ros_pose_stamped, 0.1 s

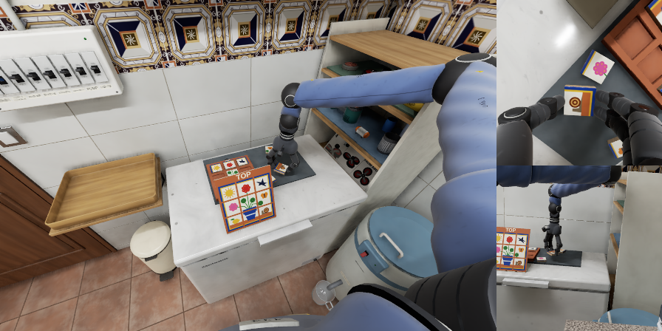R 739 -352 75, 0 0 -100, 69 72 0, 51, tips 0 -37 176, 15 37 178, -15 37 178. Base. Camera 136 -28 761, 68 -18 -72, -25 -97 0
pose: {position: {x: 0.7388, y: -0.3524, z: 0.0747}, orientation: {x: -0.374, y: -0.928, z: 0.000, w: 0.000}}
gripper: {position: 0.0508}
thumb: {thumb_x: 0.0000, thumb_y: -0.0367, thumb_z: 0.1765}
index: {index_x: 0.0152, index_y: 0.0366, index_z: 0.1775}
middle: {middle_x: -0.0152, middle_y: 0.0367, middle_z: 0.1776}
base: {forward: 0.0000, left: 0.0000, turn_left: 0.000}

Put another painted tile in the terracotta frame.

pose: {position: {x: 0.7366, y: -0.3294, z: 0.0760}, orientation: {x: -0.209, y: -0.978, z: -0.001, w: 0.001}}
gripper: {position: 0.0360}
thumb: {thumb_x: 0.0000, thumb_y: -0.0297, thumb_z: 0.1752}
index: {index_x: 0.0152, index_y: 0.0310, index_z: 0.1766}
middle: {middle_x: -0.0152, middle_y: 0.0311, middle_z: 0.1766}
